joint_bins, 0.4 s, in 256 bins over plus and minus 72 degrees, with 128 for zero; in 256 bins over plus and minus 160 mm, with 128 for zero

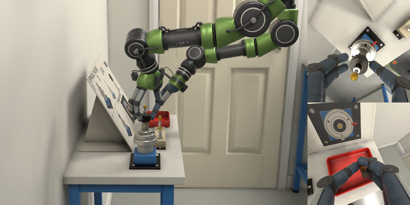R joints 16 -8 87 38 -49 61, 526 -323 88, 52 -37 -77, -37 -91 19, 0, tips 0 -7 145, 12 7 146, -12 10 147. L joints -14 37 46 21 -104 46, 630 69 162, 15 10 -98, -84 -51 -18, 40, tips 0 29 146, 12 -28 147, -12 -28 147. Torso joints 813. Base. Camera 789 1486 626, -13 -95 -28, -99 13 0

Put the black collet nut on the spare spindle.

128 128 128 128 128 128 0 128 128 128 128 128 128 128 128 128 129 118 144 136 163 207 81 128 128 128 128 128 128 128 128 128 128 128 128 128
